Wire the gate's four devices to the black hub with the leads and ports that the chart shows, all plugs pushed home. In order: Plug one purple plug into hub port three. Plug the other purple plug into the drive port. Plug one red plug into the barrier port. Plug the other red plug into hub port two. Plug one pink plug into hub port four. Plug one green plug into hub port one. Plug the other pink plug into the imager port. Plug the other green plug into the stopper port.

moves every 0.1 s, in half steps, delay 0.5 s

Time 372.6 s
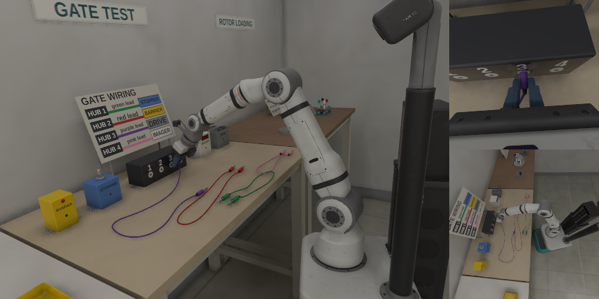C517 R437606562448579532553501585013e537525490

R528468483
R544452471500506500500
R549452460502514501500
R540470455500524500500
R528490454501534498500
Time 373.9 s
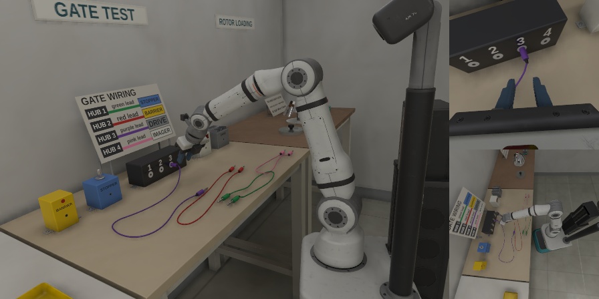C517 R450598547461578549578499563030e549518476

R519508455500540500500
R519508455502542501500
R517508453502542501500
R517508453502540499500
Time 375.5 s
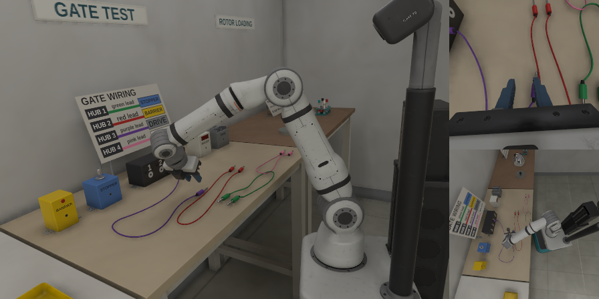C517 R463603510529574560590500457030e532523467

hold
R506520508500502500491
R512538516500504500500
R512546518
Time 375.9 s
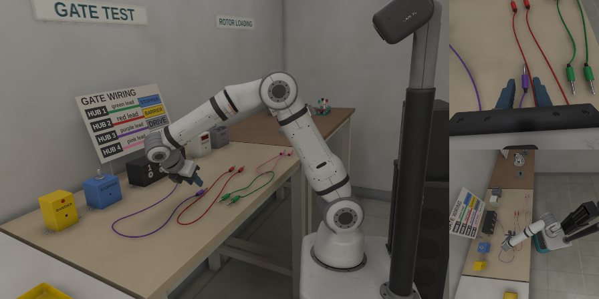C517 R465604505537574556583500445030e529525466

R509538513
R505524505
R502512501
hold
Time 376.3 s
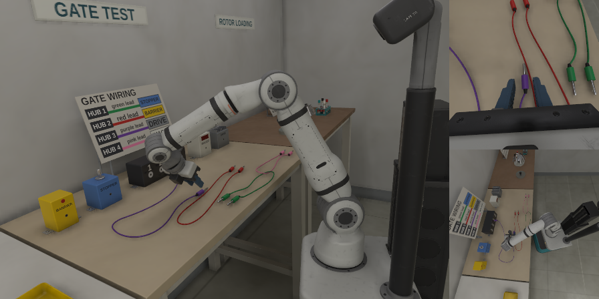C517 R465606505537574556583500444030e529525466

hold
R500500500500500500479
hold
hold
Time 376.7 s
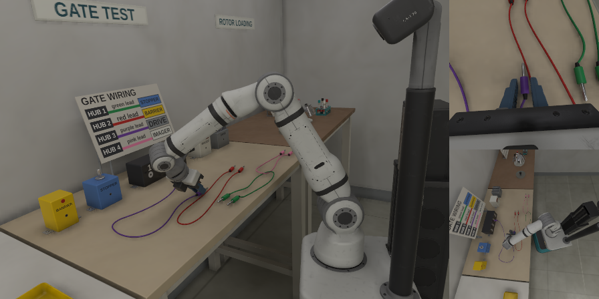C517 R467613508538574555583500444021e527526468

hold
hold
hold
hold
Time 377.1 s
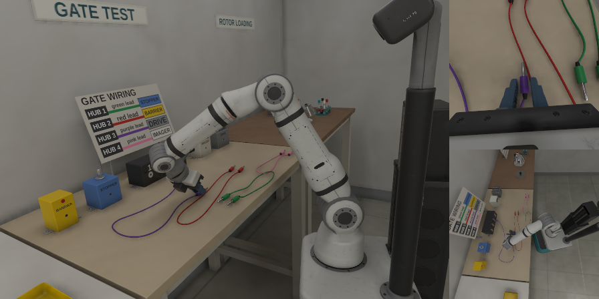C517 R467613508538574555583500444021e527526468

hold
R502470507
R506442516500498500500
R515432542498488501500
R524450571496478501500
R529472595496470501500
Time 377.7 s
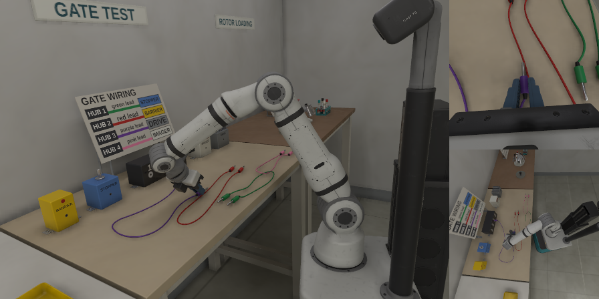C517 R467613508538574555583500444013e527526468

R534490607496464501500
R535498612496460501500
R537498614496458501500
R535500614498458501500
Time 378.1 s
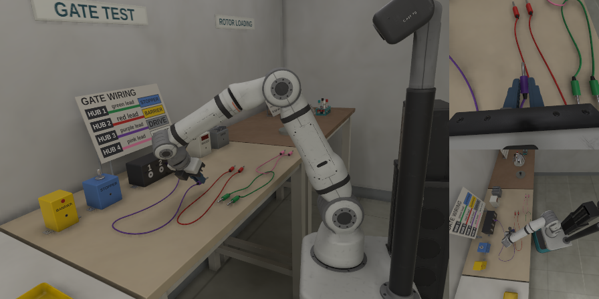C517 R469603513535575556585500448013e532524468

R535500612498458501500
R535500612498460501500
R535498612499460504500
R535498612499460502500
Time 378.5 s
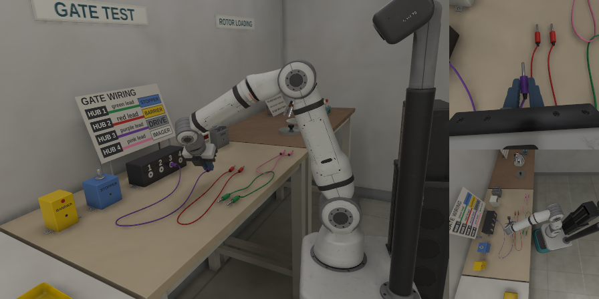C517 R476601535520578560596498471013e544519472

R535498612501458502500
R533500611501458502500
R535500612501460502500
R534498607501462502500
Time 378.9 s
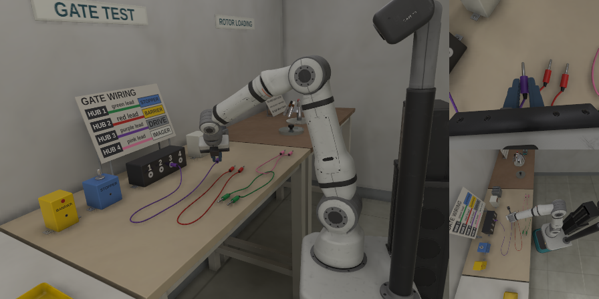C517 R483601558502580561600498499013e553517475

R533498605502464501500
R534498601504464501500
R534498601504462501500
R535498603505462504500
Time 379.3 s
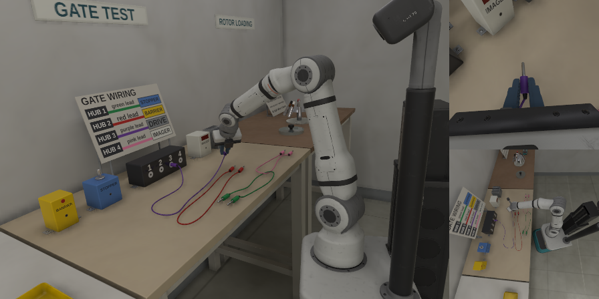C517 R490601580483580558596500528013e557518480

R535498605505460504500
R534498607505460504500
R534498607506460502500
R523504602506464502500
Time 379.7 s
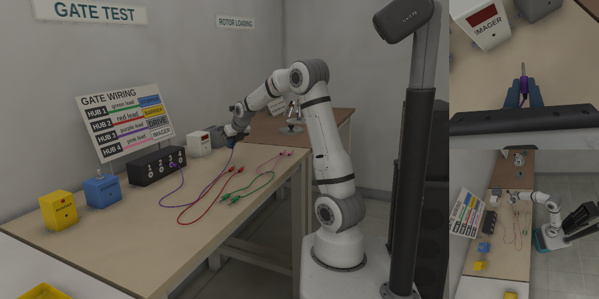C517 R497601601468579552586501551013e556520492

R508514591505470504500
R486522571505480504500
R470524548
R470516525502498501500
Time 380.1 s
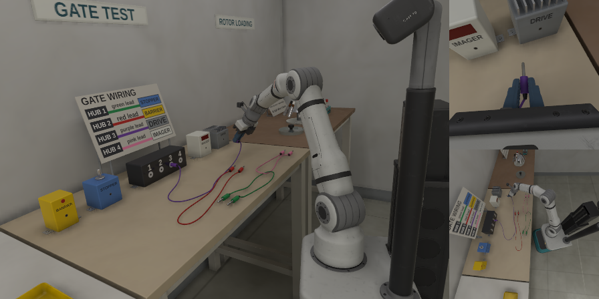C517 R505601622453577543569502573013e557527509

R485508510
hold
R501500498
hold
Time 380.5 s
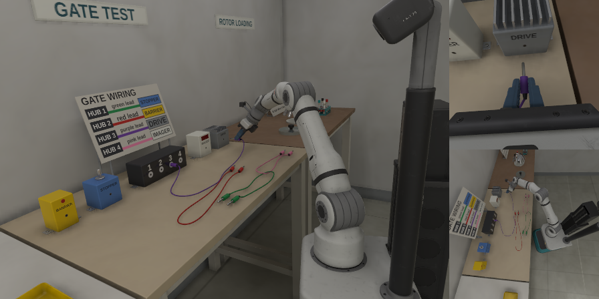C517 R504605640444575535553500584013e557542530

R492500506
R483500516
R475502522
R476500520
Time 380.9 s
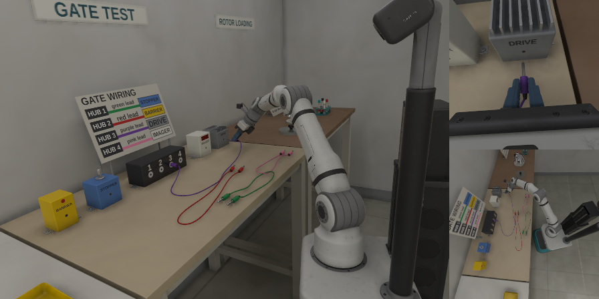C517 R502606641444575535554500584013e556543532

R477498516
R475498514
R475500514
R475500516
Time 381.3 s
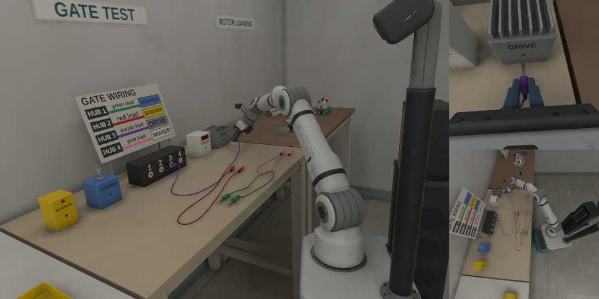C517 R500606643444575535554500584013e555545533

R472500517
R473500515
R471500515
hold
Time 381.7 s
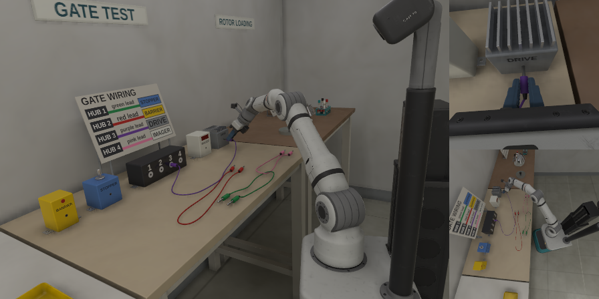C517 R495606647445576535554500584013e551550537

R488500505
hold
hold
R493500502
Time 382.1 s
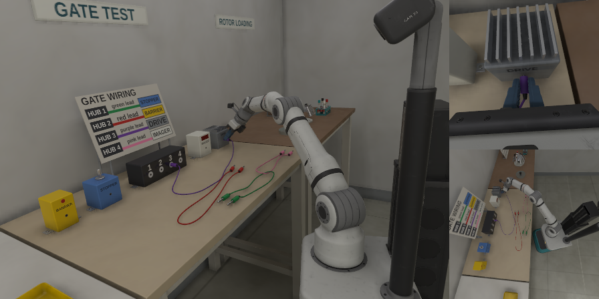C517 R491606649445576535554500584013e549554540

R499500498
R503500497
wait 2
R503500497500498500517
hold
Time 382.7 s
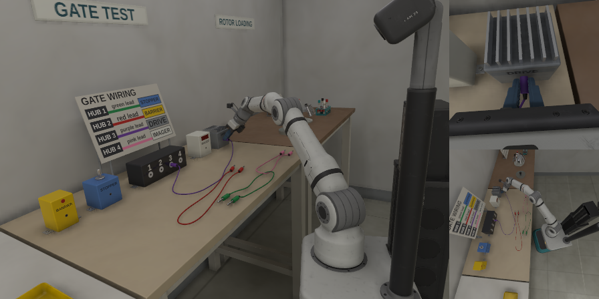C517 R491606650445576535554500584013e549554540

hold
hold
R500500500
hold
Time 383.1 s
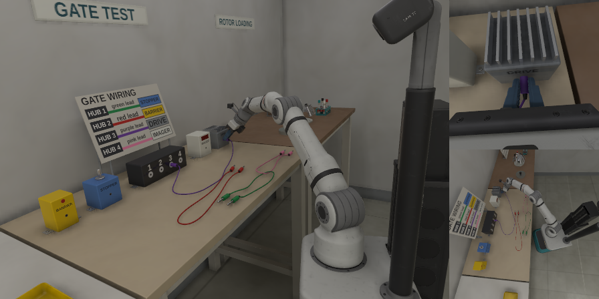C517 R491606649445575536554500584013e550553539

R503496497
R520478489
R536458475500502500500
R542450456498510499500
R534458439496518499500
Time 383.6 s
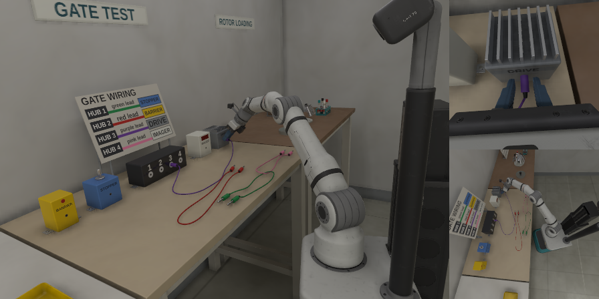C517 R492606649444575535553500585030e550553539

R517480426497528497500
R502498418495534496500
R493510413495538496500
R495510415495538496500
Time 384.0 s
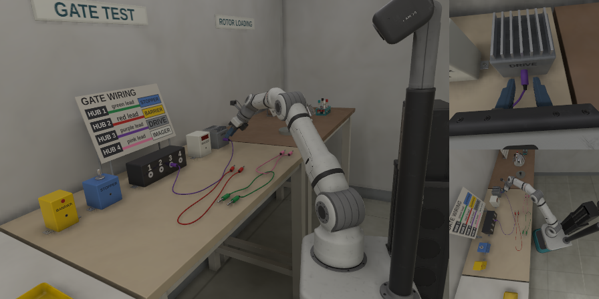C517 R496601646445575536554500584030e552549536

R495508415497538497500
R495508415497540497500
R493508413497540497500
R495510413497540497500
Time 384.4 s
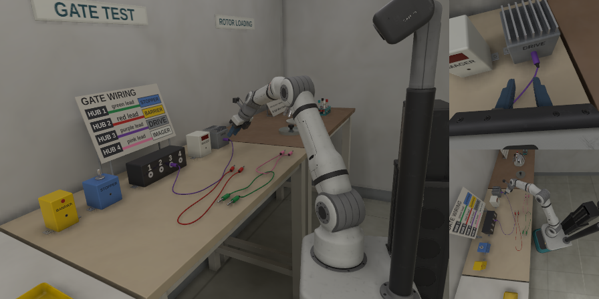C517 R499598630454577544570501571030e554534520

R495510413497540497500
R496510412499540498500
R495508413501540498500
R497508414500540500500
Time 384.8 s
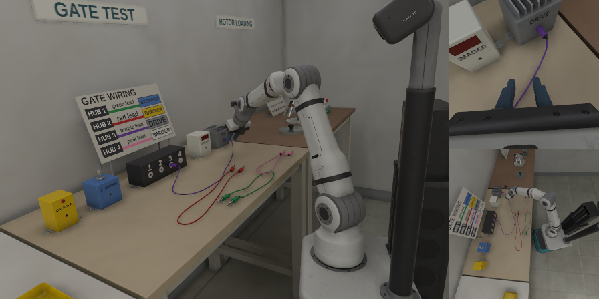C517 R498599613469579554587500549030e554525503

R497508414500540500500
R496510412502540499500
R496508412504540499500
R497508414504540499500
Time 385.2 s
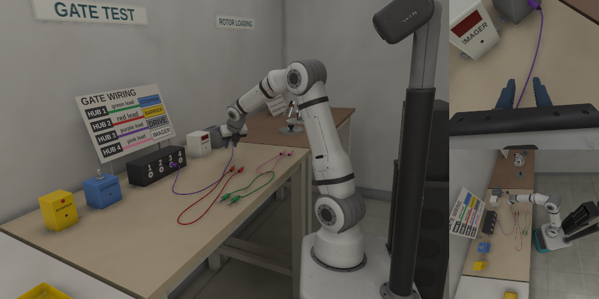C517 R496601593488579560598499521030e554520488

R497508414504540501500
R496508418504538499500
R496506432504532499500
R499506452502522501500
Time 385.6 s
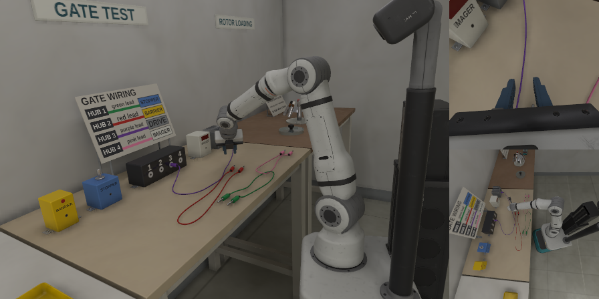C517 R496603577504578563600498496030e554518482

R501504475500512500500
R500502492
hold
hold
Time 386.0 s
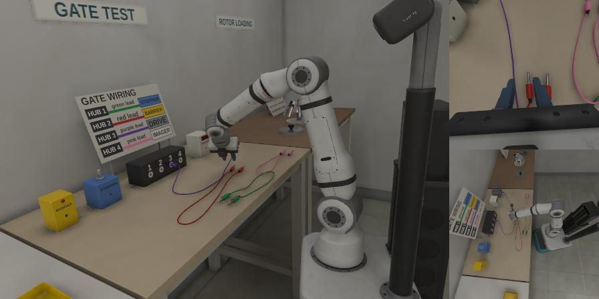C517 R495604561520575563595499470030e552518478

R504510507498494501500
R507522512498488501500
R510530515500486500500
R506530514500488500500
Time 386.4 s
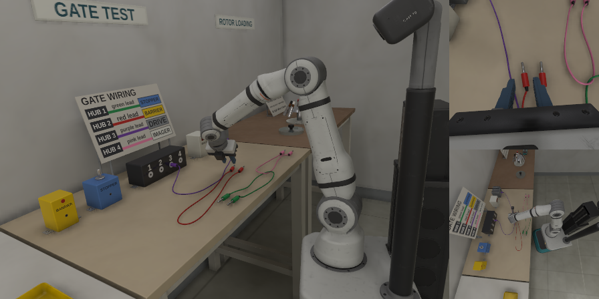C517 R494605556525574562593499463030e551518477

R505530512500494500500
R504528509
R501520504
R501510502
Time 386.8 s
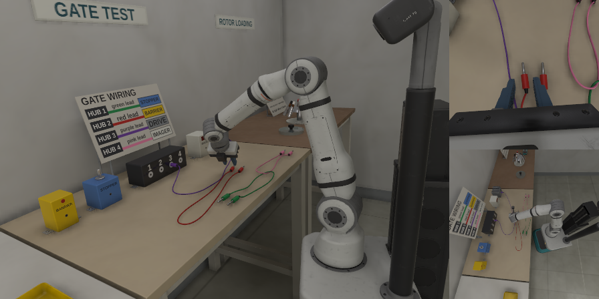C517 R495607558522575562595499468030e551518477

hold
hold
R500500500500500500469
hold
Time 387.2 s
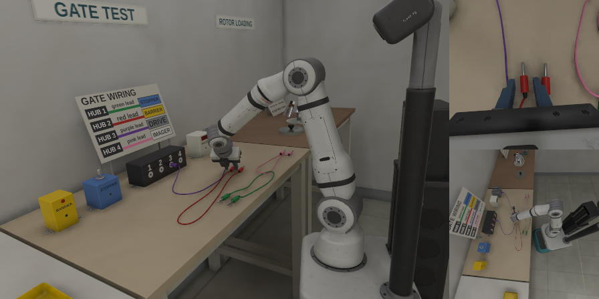C517 R496614560519575563596499472030e550519479

hold
hold
hold
hold
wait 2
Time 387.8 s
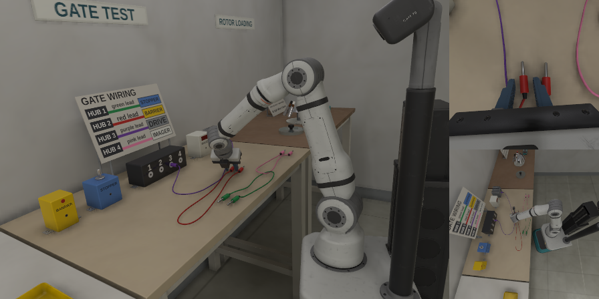C517 R496614560519575563596499472029e550519479

R495470495
R489442489500498500500
R471434469500492500500
R451448451500484500500
R432470433500478500500
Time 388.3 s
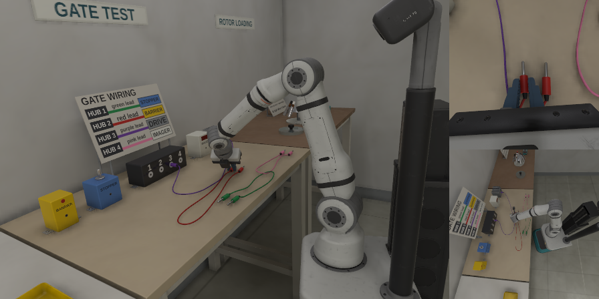C517 R496614560519575563596499472013e550519479

R422486422500472500500
R417498417500470500500
R416500416498470499500
R416502416498470499500
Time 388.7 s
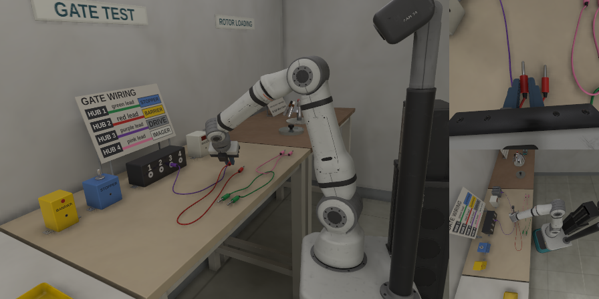C517 R494605557518575564596499474013e553518476

R416502416498470501500
R416500414499470502500
R416500416499470502500
R416502416500468500500
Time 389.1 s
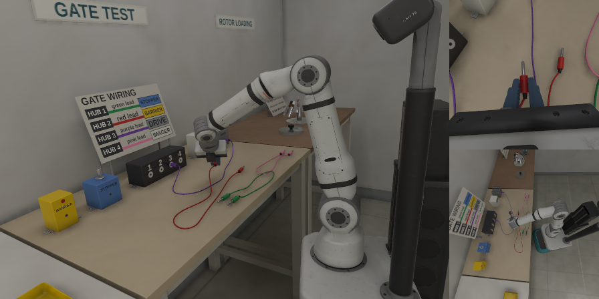C517 R477601540505575566600499494013e552517471

R416500414498468499500
R416500414498470499500
R416500414500470500500
R416500414499470502500
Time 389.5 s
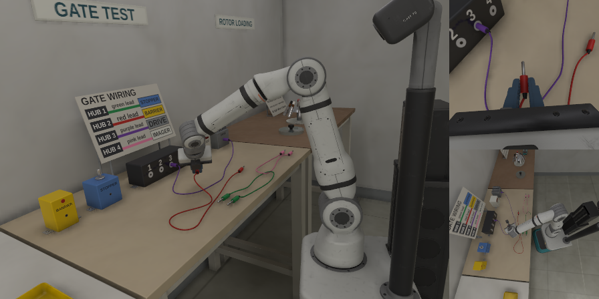C517 R459601523491575565599499515013e547518468

R419500413499470502500
R418498415498470501500
R416500414500468500500
R416498414500468500500
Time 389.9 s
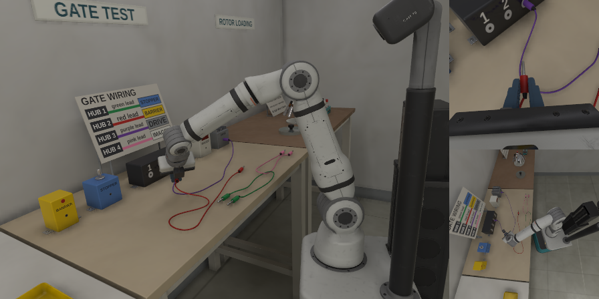C517 R442601506478576562594498535013e540520465

R417500412500470500500
R419498413498470501500
R419500413499470502500
R419498413499470502500
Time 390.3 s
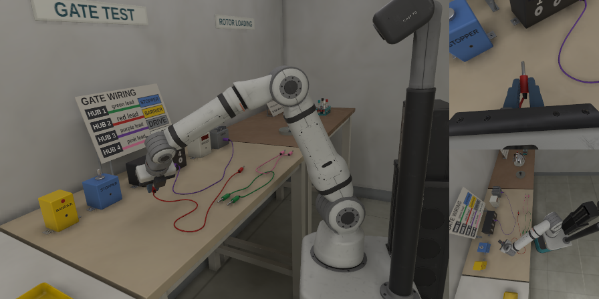C517 R427601490467576557586499552013e534523461

R417500417499470502500
R418508436500474500500
R423518464500480500500
R436524492
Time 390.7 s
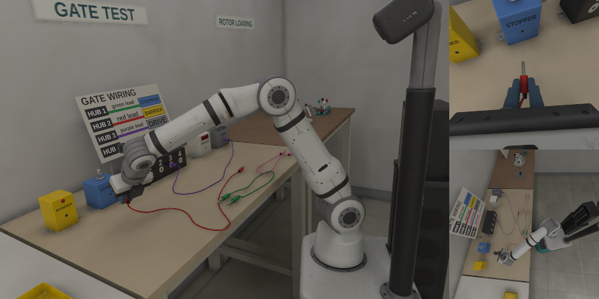C517 R410601473456576548573499569013e524528457

R453522512499496502500
R475512514
hold
hold
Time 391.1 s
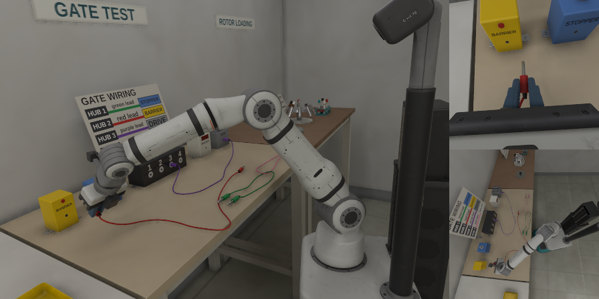C517 R392602456447576538556498583013e510538451

hold
R498500501
R489502511500498500500
R478502521
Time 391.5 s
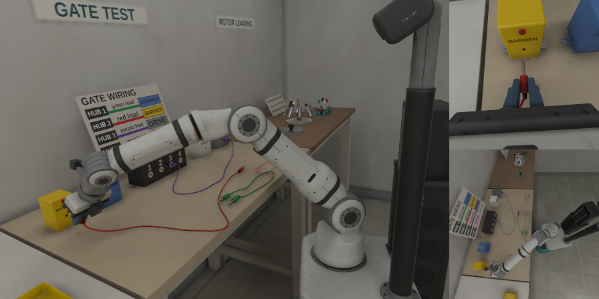C517 R383606457446576536554499584013e505542451

R473502523
R474500520
R476500518
R477498516
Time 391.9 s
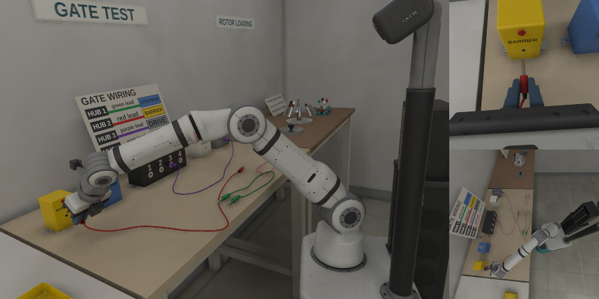C517 R383606457445576536554499584013e505542451

R475500516
R473500515
R472500517
R470500519
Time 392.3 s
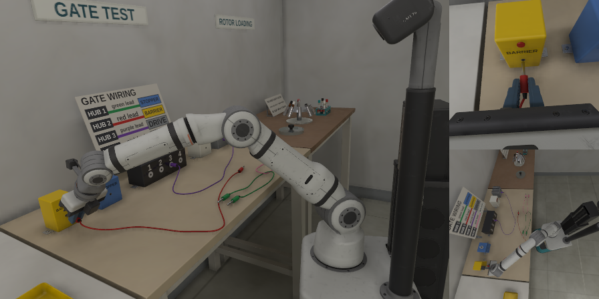C517 R378607461445576535553499585013e501545453

R477500514
hold
hold
R495500503
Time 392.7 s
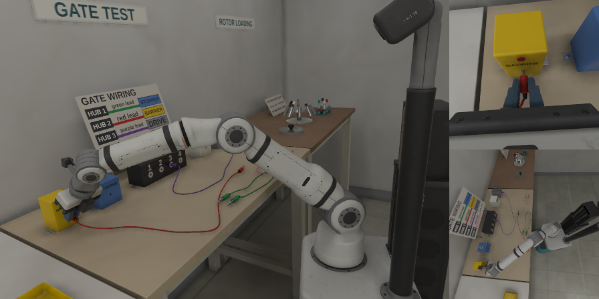C517 R374606463446577535553499585013e498549454

R501500498
R502500499
hold
hold
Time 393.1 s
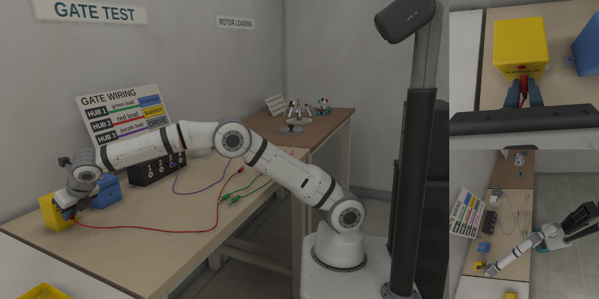C517 R372606465447577535553499585013e495552454

R502500499500500500516
hold
hold
hold
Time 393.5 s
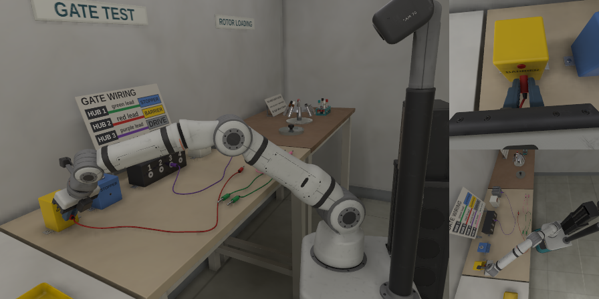C517 R372607465445576535553499585013e496550454

hold
hold
R502496499
R518478488
R536460481
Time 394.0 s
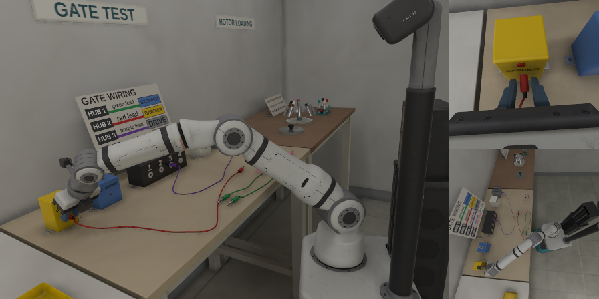C517 R372607465445576535553499585029e497550454

R558450487500504500500
R572456503498512499500
R583476531498520499500
R590492558498528499500
R593506574499532498500
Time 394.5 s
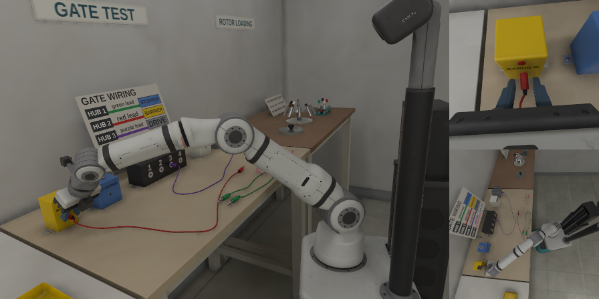C517 R376603463445576535553499585029e500547454

R593506574501532498500
R593506574501532498500
R593506576499532498500
R593506576498532499500
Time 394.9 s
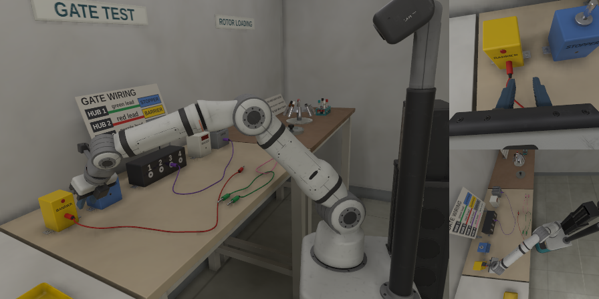C517 R392597468450576541563500578029e512535455

R593506576500532500500
R594506572501532498500
R592506572499532498500
R593506574499532498500
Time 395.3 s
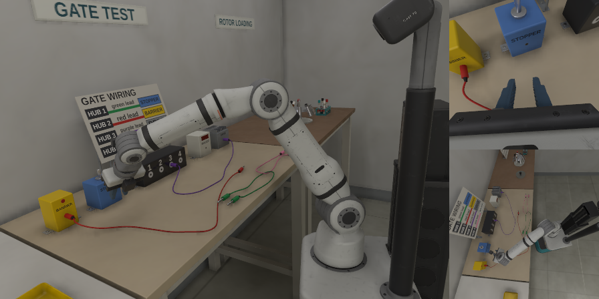C517 R408598481459576550577500564029e521529458

R593506574499532498500
R594506572498532499500
R594504572500532500500
R594504572501532498500
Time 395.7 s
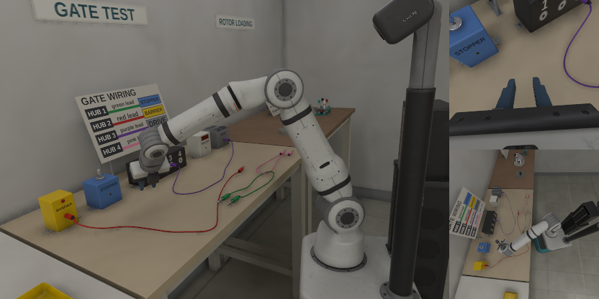C517 R427600496470577557589500546029e532524463

R593506570499532498500
R593506570499532498500
R595504570500532500500
R593504570500532500500
